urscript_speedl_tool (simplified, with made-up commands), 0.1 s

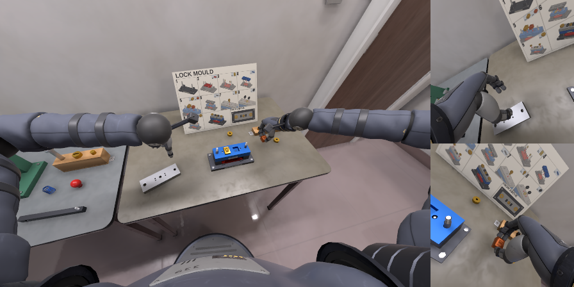R 232 502 452, 1 100 2, -32 -1 95, 21, tips 15 28 124, 24 64 125, 6 64 126, -10 40 60, -21 40 54. L -178 424 323, 0 100 0, 54 0 -84, 47, tips 15 -16 124, 24 -77 126, 7 -78 126, -10 -40 66, -22 -39 60. Camera 567, 0 77 63, 100 0 0

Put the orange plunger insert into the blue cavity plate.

right: speedl(in_tool([0.148, -0.026, -0.162, -0.13, -0.16, 0.08]), a=5)
right: rq_move(239)
right: set_thumb([0.000, 0.000, 0.000])
right: set_index([0.000, 0.000, 0.000])
right: set_middle([0.000, 0.000, 0.000])
right: set_ring([0.000, 0.009, -0.014])
right: set_little([-0.003, 0.009, -0.011])
left: speedl(in_tool([0.000, 0.000, 0.000, 0.00, 0.00, 0.00]), a=5)
left: rq_move(132)
left: set_thumb([0.000, 0.000, 0.000])
left: set_index([0.000, 0.000, 0.000])
left: set_middle([0.000, 0.000, 0.000])
left: set_ring([0.000, 0.000, 0.000])
left: set_little([0.000, 0.000, 0.000])
